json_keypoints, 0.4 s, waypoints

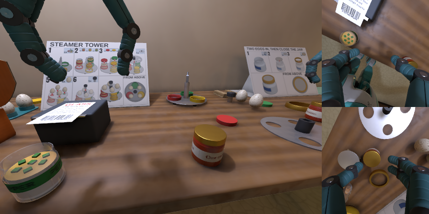R 557 -493 133, -5 4 -100, 63 77 0, 50, tips 0 -34 145, 12 33 146, -12 33 147. L 364 99 173, 6 3 -100, 58 -82 1, 62, tips 0 40 145, 12 -39 146, -12 -39 147. Base. Head 2 21. Camera 200 2 177, 93 3 -36, 3 -100 0
{"right": {"points": [562.8, -498.6, 252.9, 535.2, -520.2, 133.0, 579.2, -466.3, 133.3], "thumb": [0.0, -33.8, 145.5], "index": [11.5, 32.7, 146.3], "middle": [-11.5, 33.2, 146.7]}, "left": {"points": [357.5, 95.4, 292.7, 387.9, 65.1, 173.4, 340.4, 132.0, 172.5], "thumb": [0.0, 40.2, 145.4], "index": [11.5, -38.9, 146.3], "middle": [-11.5, -39.0, 146.6]}, "base": [0.0, 0.0, 0.000], "head": [0.027, 0.366]}

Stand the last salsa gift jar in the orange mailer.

{"right": {"points": [563.1, -497.8, 252.7, 535.7, -519.3, 132.8, 579.2, -466.0, 133.1], "thumb": [0.0, -34.0, 145.5], "index": [11.5, 32.2, 146.2], "middle": [-11.5, 33.1, 146.6]}, "left": {"points": [357.5, 96.4, 292.4, 388.0, 65.8, 173.1, 340.3, 132.9, 172.2], "thumb": [0.0, 40.4, 145.4], "index": [11.5, -39.3, 146.3], "middle": [-11.5, -39.3, 146.6]}, "base": [0.0, -6.4, -0.002], "head": [0.038, 0.365]}
